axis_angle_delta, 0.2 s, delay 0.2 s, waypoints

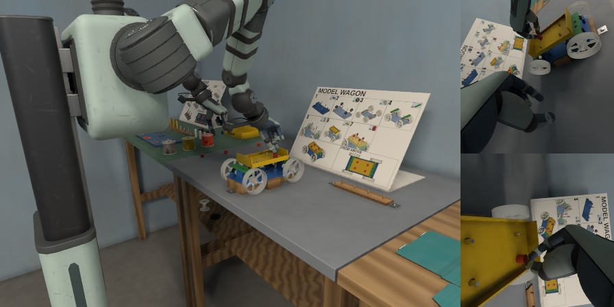R 490 -23 106, 22 -31 -93, 87 49 4, 0, tips 12 33 103, 14 46 104, 5 37 59, -8 34 52. L 425 214 138, 2 2 -100, -59 81 1, 13, tips 13 -21 104, 13 -58 105, 5 -36 62, -9 -34 56. Base. Camera -120 -728 374, 51 81 -28, 84 -54 -4

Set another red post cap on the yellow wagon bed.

right position: -2.1 -5.4 2.7; rotation: 0.39 0.50 0.78 10.8; gripper: 1.2; thumb: 0.0 -1.1 0.1; index: -0.1 1.1 0.1; middle: 0.0 0.0 0.1; ring: 0.0 0.0 0.1
left position: 0.3 5.9 -3.0; rotation: 0.35 -0.31 0.88 16.9; gripper: 1.3; thumb: 0.0 0.0 0.0; index: 0.0 0.0 0.0; middle: -0.1 -0.1 0.0; ring: 0.0 0.1 -0.1
base: 0.0 0.0 -0.1
